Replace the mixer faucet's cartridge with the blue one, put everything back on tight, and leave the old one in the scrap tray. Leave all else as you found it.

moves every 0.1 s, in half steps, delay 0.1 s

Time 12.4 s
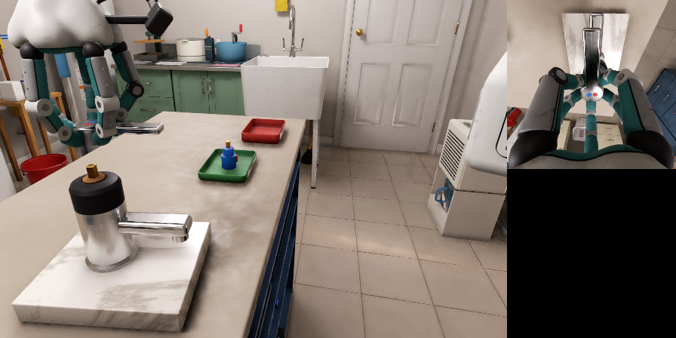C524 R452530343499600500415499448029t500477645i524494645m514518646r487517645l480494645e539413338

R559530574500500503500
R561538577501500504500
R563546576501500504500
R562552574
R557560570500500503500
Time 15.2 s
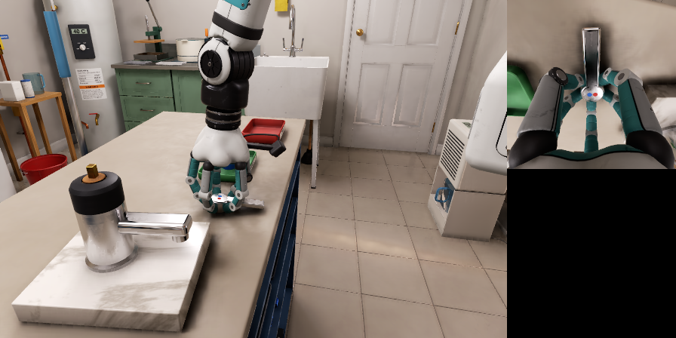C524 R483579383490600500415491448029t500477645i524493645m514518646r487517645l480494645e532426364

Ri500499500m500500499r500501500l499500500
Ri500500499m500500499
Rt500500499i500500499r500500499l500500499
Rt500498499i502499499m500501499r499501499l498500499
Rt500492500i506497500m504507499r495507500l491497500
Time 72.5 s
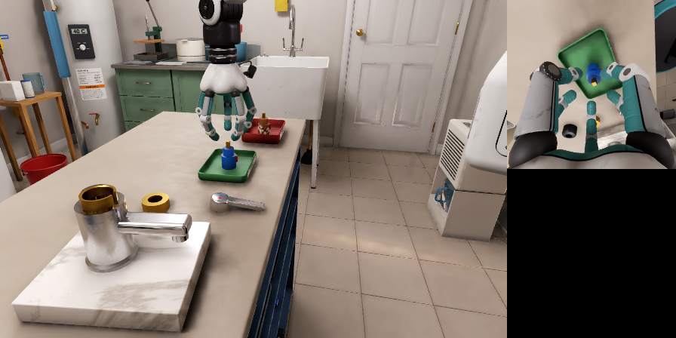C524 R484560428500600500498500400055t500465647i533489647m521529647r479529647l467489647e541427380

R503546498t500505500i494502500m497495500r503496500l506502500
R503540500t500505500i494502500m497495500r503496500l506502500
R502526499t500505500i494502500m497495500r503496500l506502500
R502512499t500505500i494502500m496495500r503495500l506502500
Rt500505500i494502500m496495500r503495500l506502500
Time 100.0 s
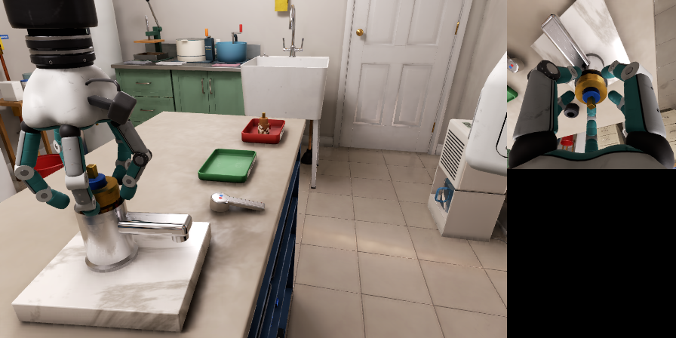C524 R450548340500600500400500505061t500462646i536488647m523531646r477532646l463488646e530421337

R503498500500392500500
R503498500500392500500
R503498500500392500500
R503498500500392500500
R503496500500392500500
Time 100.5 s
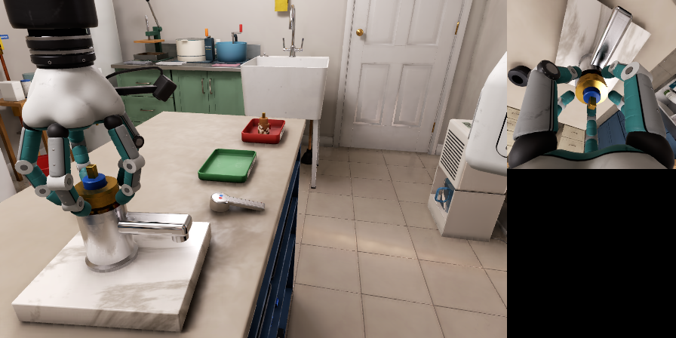C524 R450548340500600500451500413061t500462646i536488647m523531646r477532646l463488646e530421337

R503496500500394500500
R503498500501394502500
R503498500501392502500
R503498500500392500500
R503498500500392500500
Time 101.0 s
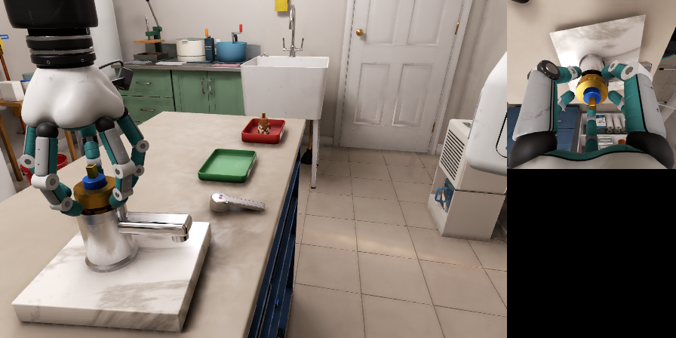C524 R450548340500600500547500412061t500462646i536488647m523531646r477532646l463488646e530421337

R503498500500396500500
R504496499500410500500
R504496499500430500500
R503498500500462500500
R503498500500488500500
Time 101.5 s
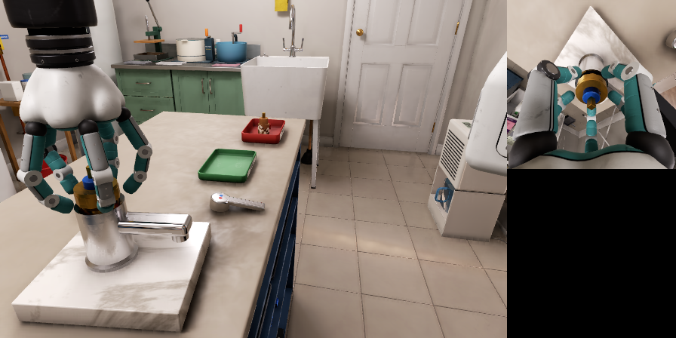C524 R450548340500600500596500472061t500462646i536488647m523531646r477532646l463488646e530421337

hold
hold
Rt500503500i497501500m498498500r502498500l503501500
Rt500505500i495501500m498497500r502496500l504501500
Rr502496500l504501500
Rt500505500i495501500m498497500r502496500l504501500
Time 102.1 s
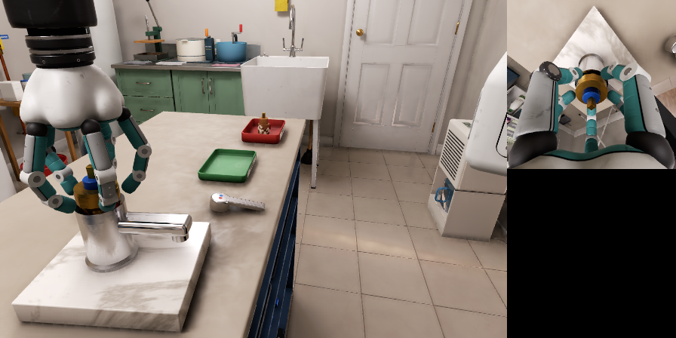C524 R450548340500600500597500474055t500465646i533489647m521529646r479529646l465489646e530421337

Rt500505500i495502500m498497500r503497500l504501500
Ri495502500m498497500r503497500l504501500
R503498500500504500500t500499500i500501500m498497501r503497500l504501500
R503498500500510500500t500501499i498501499m500501500r500499500l501500500
R503500500501530502500t500511495i485505493m492489494r508488494l513504494
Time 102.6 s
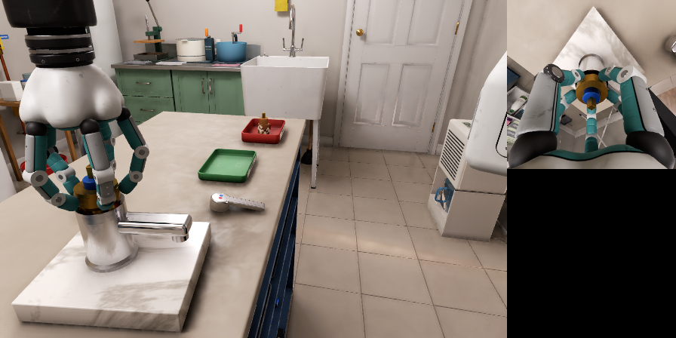C524 R450548340500600500596500472049t500468647i531490647m520526647r481527647l469490647e530421337

R503500500501554502500t500522490i472509485m484479486r516478486l526508486
R503498500500580500500t500527486i464512477m479471479r521470478l534511479
R503496500498598501500m479472480
R503496500498606501500
R503496498500608500500i466512478r521471479
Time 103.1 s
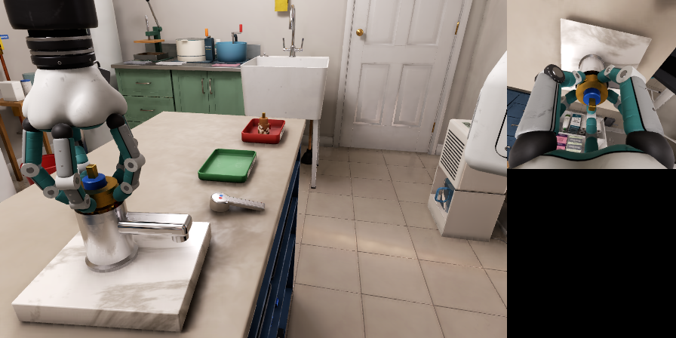C524 R450548340500600500558500419045t500471646i528490646m519525645r481525646l471491645e530421337

R502496499500608500500
R502496499500608500500
R502496499500608500500
R502496499500608500500
R502496499500608503500
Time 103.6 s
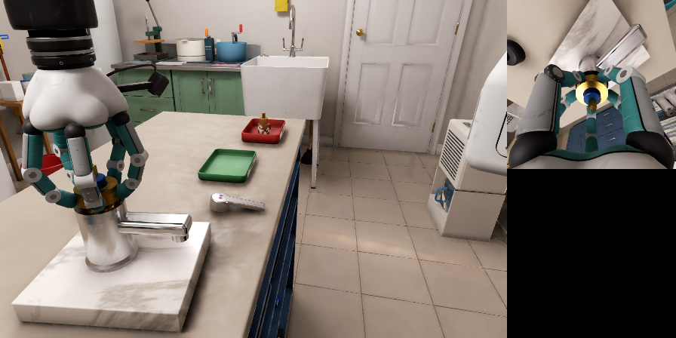C524 R450548340501600500463500407045t500471646i528490646m519524645r482525646l472491645e530421337

R502498499500608503500
R500498500500608500500
R500498500500608500500
R500498500500608500500
R500498500500608503500
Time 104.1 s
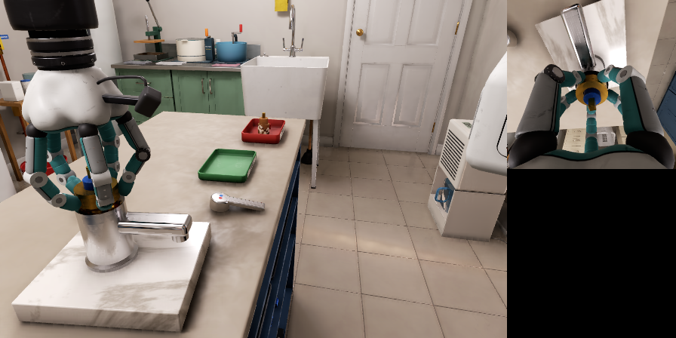C524 R450549340500600500402501482044t500471646i528490646m519524645r482525646l471491645e530421337

R500498500501608502500i467513478m478474480l532510480
R500498500500608500500
R500498500500608500500
R501498502501608502500
R501498502501608502500
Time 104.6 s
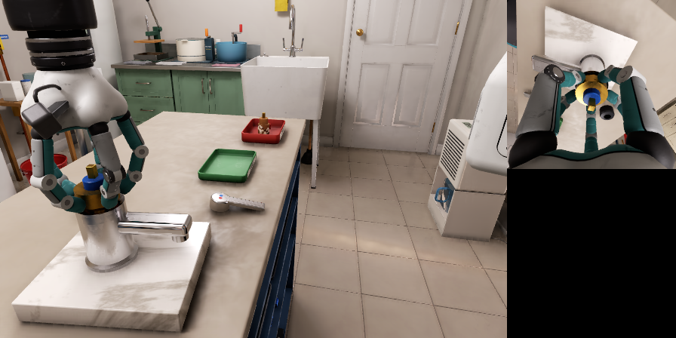C524 R450549340501600500432500574045t500471646i528491646m518525645r481525646l472490645e529422337

R501498502501608502500
R501498502500608500500i467512479r523472479
R501498502500604500500
R502498503501590502500
R502498503501570502500i466511479m480472480l532513480
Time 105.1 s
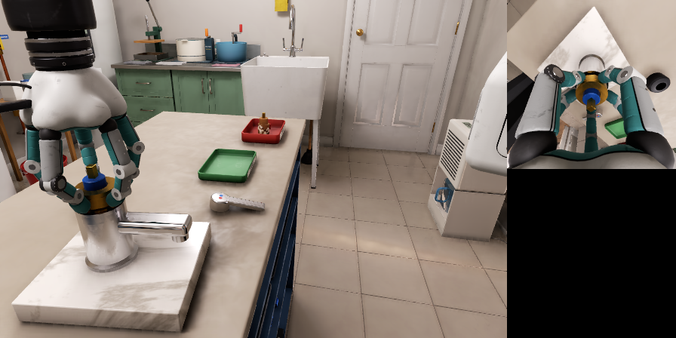C524 R450549340501600500515500599044t500471646i528492646m517525645r481525646l472490645e529422337

R504498502500540500500
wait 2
Rt500519491i474509486m484478487r517477486l525510487
Rt500507497i490503496m494492496r506492496l509504496
Rt500499500i500500501m500500501r500500501l500500501
R503498500500498500500i501500500m500501500r500501500l499500500
R503498500
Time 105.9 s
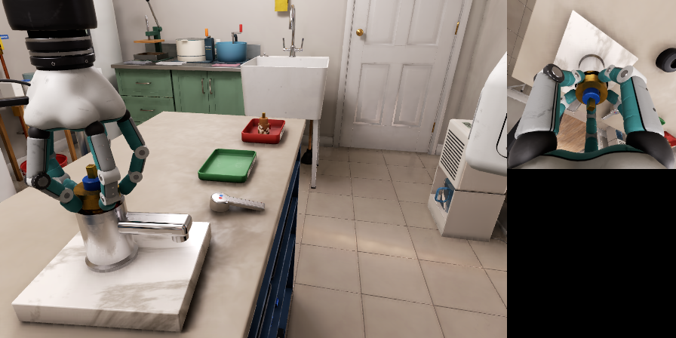C524 R450548340500600500547500588048t500469646i530490647m519526646r481526647l470489646e529421337

Rt500500499i500500499m500500499r500501499l500500499
R503498500500496500500t500498499i502500499m502502499r499502499l498499499
R503496500500490500500t500494500i506498500m504505500r497505500l495499500
R503496500501468502500t500493500i507498500l494499500
R503498500501444502500t500495501i505498501m503503501r498502501l496499501
R503498500500420500500t500498501m501501501
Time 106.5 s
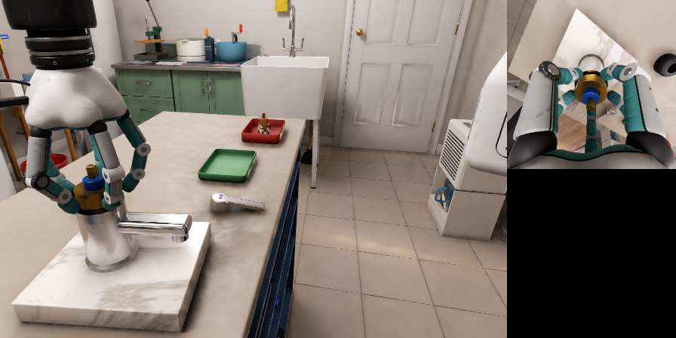C524 R450548340500600500536500593058t500463646i535489646m522530646r478530646l465488646e530421337

R503498500500402500500
R503498500500394500500
R503498500500392500500
R503498500500392500500
R503498500500394500500
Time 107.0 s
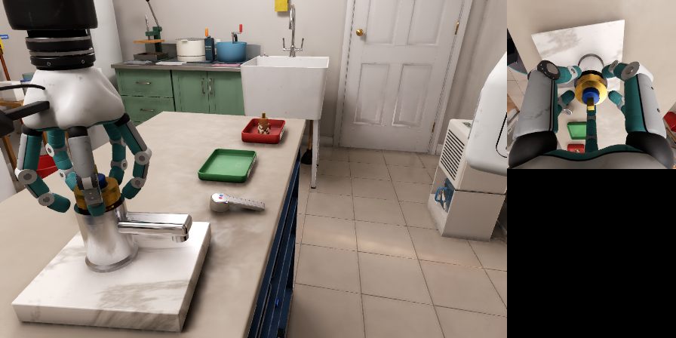C524 R450548340500600500451500587061t500461647i537488647m523531646r477531647l463488647e530421337

R503496500500394500500
R503496500500392500500
R503498500500392500500
R504498499500392500500
R503498500500392500500
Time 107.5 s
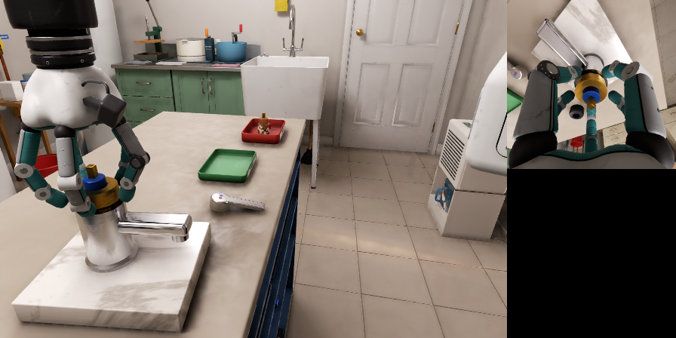C524 R450548340500600500400500505061t500461647i537488647m523531646r477531647l463488647e530421337

R503498500500392500500
R503498500502392499500
R503498500500394500500
R503498500500394500500
R503498500500392500500
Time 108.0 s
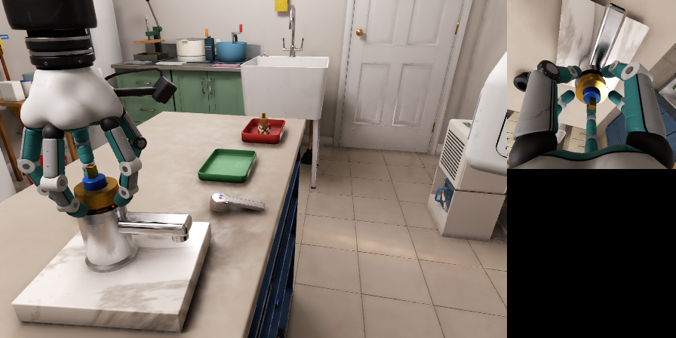C524 R450548340500600500442500419061t500461647i537488647m523531646r477531647l463488647e529421337

R502496499500392500500
R503496500500392500500
R503498500501392502500
R503498500500392500500
R503498500500394500500
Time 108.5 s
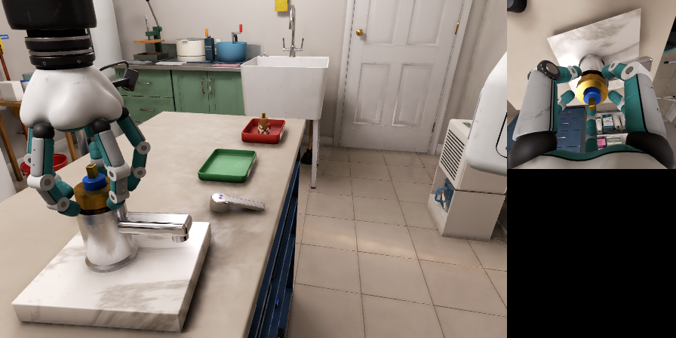C524 R450548340500600500538500407061t500461647i537488647m523531646r477531647l463488647e530421337

R503498500498396501500
R503496500498410501500
R503496500500430500500
R503498500500462500500
R503498500500488500500
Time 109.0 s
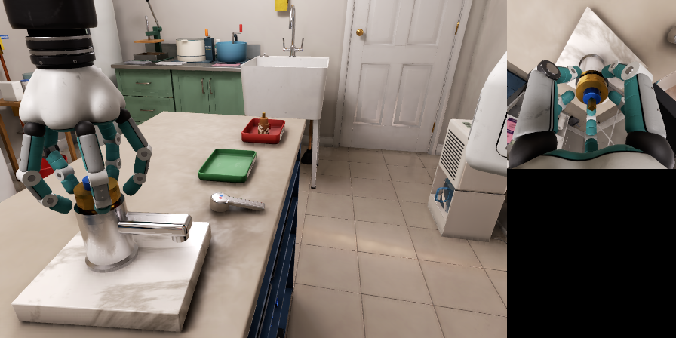C524 R450548340500600500595500469061t500461647i537488647m523531646r477531647l463488647e530421337

R503498500
hold
Rt500502500i498501500m499499500r502498500l502501500
Rt500505500i495502500m497496500r503496500l505502500
Rt500505500r503496500
Rt500505500i495501500m497496500r503496500l505502500
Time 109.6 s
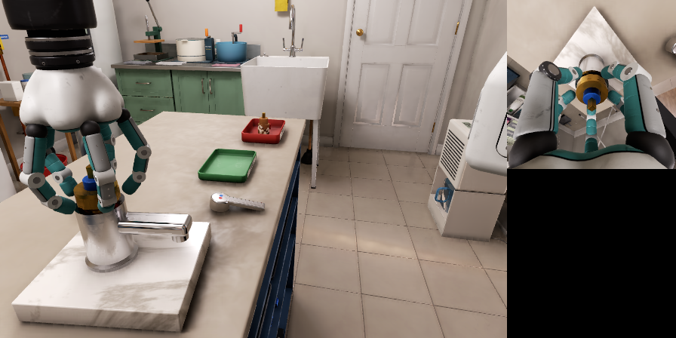C524 R450548340500600500597500474055t500464647i535489647m521530646r479529647l466489647e529422337

Rt500505500i495501500m497496500r503496500l505502500
Rt500505500i495501500m497496500r503496500l505502500
Rt500503500i495502500m500499500r501500500l505502500
R503498500500504500500t500508497i489504496m494491496r507490496l510503496
R503498500500510500500t500522489i471509483m482475484r519474483l529509483
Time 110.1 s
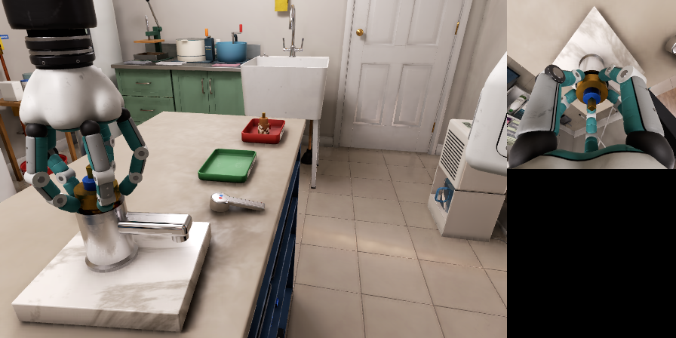C524 R450548340500600500596500474048t500469647i530490648m520527647r481526648l470490647e529421337

R503498500501530502500t500533479i457514467m473463468r527462466l542513467
R503498500501554502500t500535476i455515462m472462464r528461462l545514463
R503496500500580500500t500534477i456515464
R503496500500598500500r527461464l543513465
R503496500500606500500m471463465
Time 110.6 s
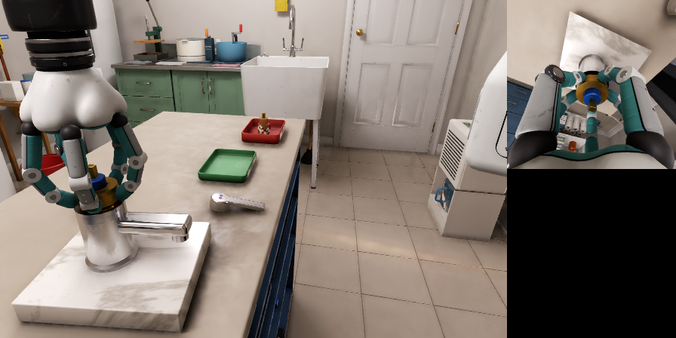C524 R450549340500600500573500432044t500471646i528490646m519524646r483525646l472492646e529422337

R504496499500608503500
R504496499501608502500
R503496500500608500500
R502496499500608500500
R502496499500608500500
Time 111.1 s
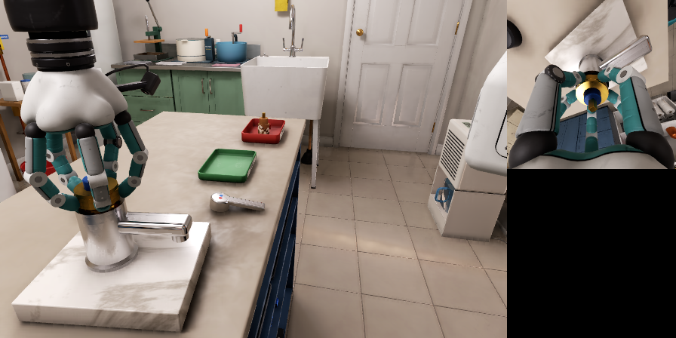C524 R450549340500600500482500402043t500471646i528490646m519525646r483525646l472492645e529422337

R502496499501608502500
R502496499501608502500
R502496499500608500500
R502496499500608500500
R500496500501608502500
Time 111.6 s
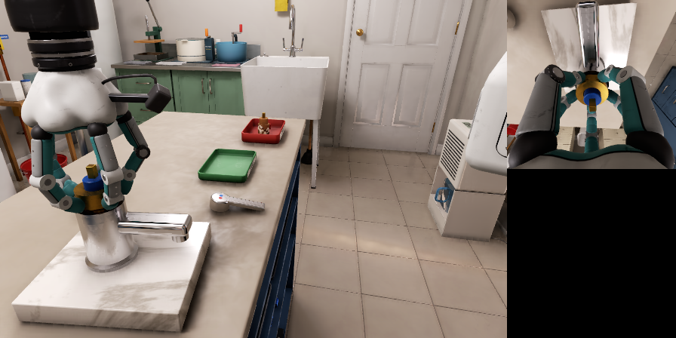C524 R450549340501600500407501463043t500471646i528490646m519525646r483525646l472491646e529422337

R500496500501608502500i456516464m471464466
R500496500500608500500
R500496500500608500500
R500496500501608502500
R500496500501608502500
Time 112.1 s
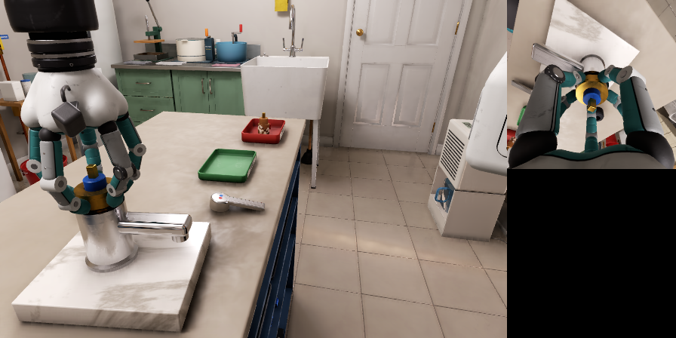C524 R450549340500600500419500559043t500471646i528491646m518525646r482524646l472491646e529422337

R501496502500608500500
R501496502500606500500
R501496502500608500500
R501496502501606502500
R501498502501590502500
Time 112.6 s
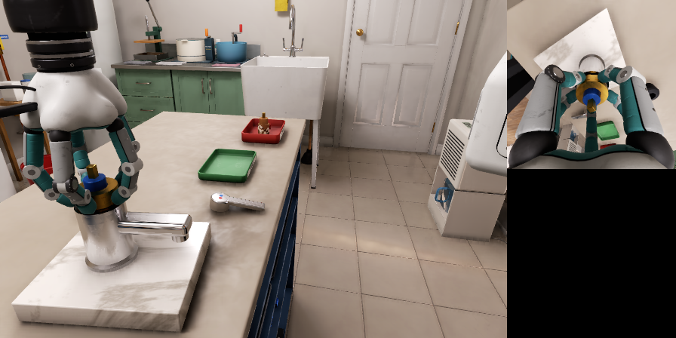C524 R450549340500600500506500600043t500471646i528491646m518525646r482525646l472491646e529422337

R501498502498570501500
R502496503498540501500t500533478i457517464m471464465r526460463l544511465
hold
R501496502500504500500i457519464m469465465r524459464l544509466
hold
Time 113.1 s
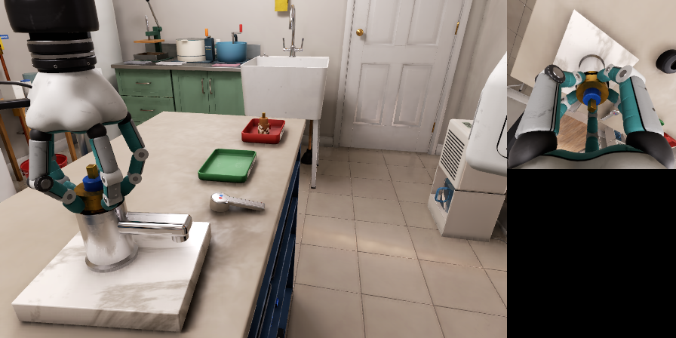C524 R450549340500600500546500589043t500472646i528489646m520524646r484526646l472493645e529421337

hold
R502496503500500500500t500526485i464514476m475471477r520467476l536508477
Rt500509496i486506494m490489494r508487494l514503494
Rt500499500i499500500m500499500r501500500l500501500
Ri501500500m501500500r500501500l500501500
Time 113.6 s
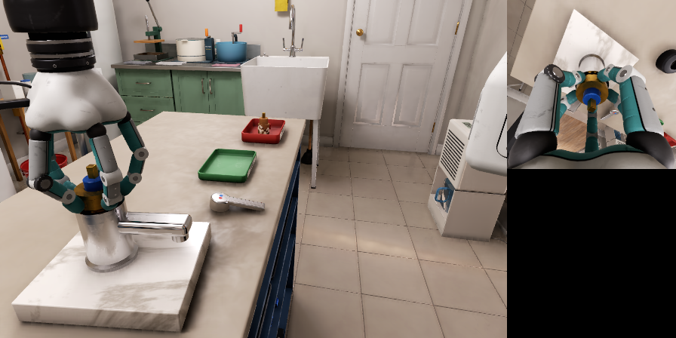C524 R450549340500600500545500589045t500470646i529489646m520524646r483526646l471492646e529422337

R501498502m500501500l500500499
Rt500500499r500500499l500500499
Rt500498499i502500499m501502499r499502499l499499499
R501496502t500493500i507499500m503506500r496505500l494497500
R503484500t500488500i512498500m505510500r492509500l490495500
R503468500t500487501i512497500m506511501r492509500l487494500
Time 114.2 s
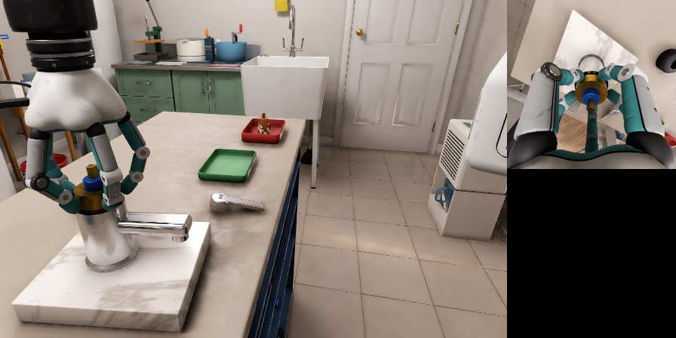C524 R450549340500600500546500589052t500466646i532488646m522527646r481529646l467491646e529422337

R504450499t500488500i512497500m507511500r492509500l488495500
R506436501t500492500i509498500m505508500r494507500l491497500
R502430503500494500500t500495500r496504500
R499436508500490500500i503499500m501502500
R484458533500484500500
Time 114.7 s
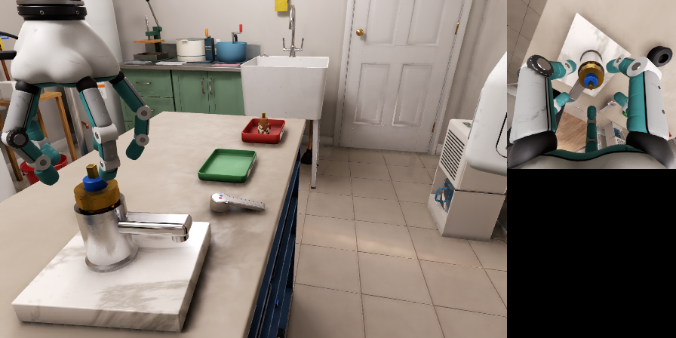C524 R450535340500600500544500590084t500450646i547485646m530541646r471541646l453485646e535416337

R469484561500476500500
R460514579500468500500
R456530584500464500500
R456540584500464500500
R457544581500464500500
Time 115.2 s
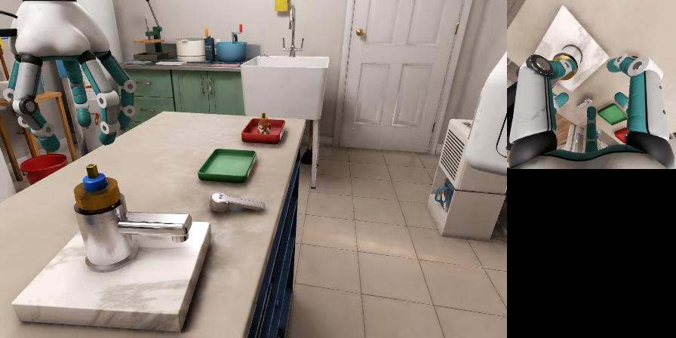C524 R441534356500600500522500598085t500449646i548484646m530541646r470541646l452485646e530422344

R459552580501462502500
R462556578501462502500
R463562572501462502500
R464568567501462502500
R471574557501464502500
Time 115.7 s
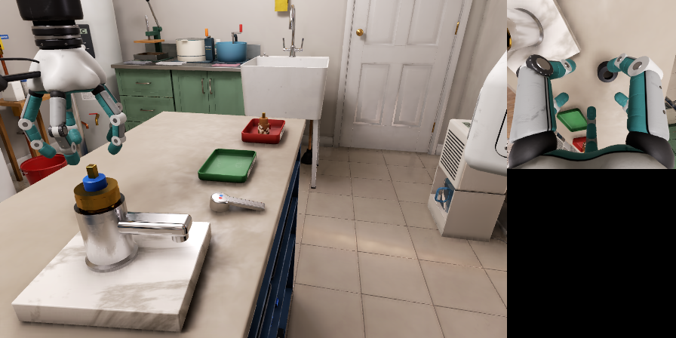C524 R429549377501600500486500599085t500449646i548484646m530541646r470541646l452485646e518441355

R478574545501464502500
R488560528501468502500
R496542512501472502500
R501520504500482503500
R503508500
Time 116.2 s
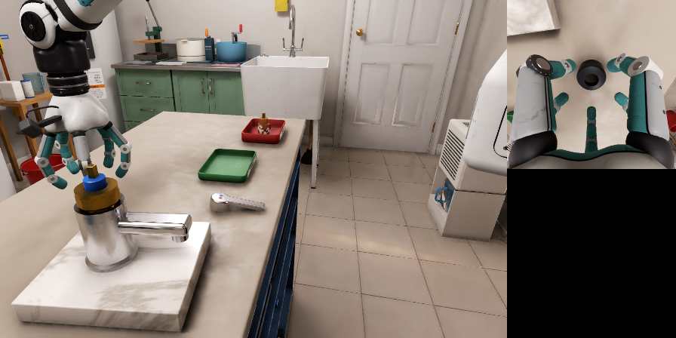C524 R424566388501600500456500590085t500449646i548484646m530541646r470541646l452485646e512460360

R503500500500498500500
hold
hold
R503508500t500501500i499501500m499499500r501499500l501500500
R504520499t500504500i496502500m497496500r503496500l504501500
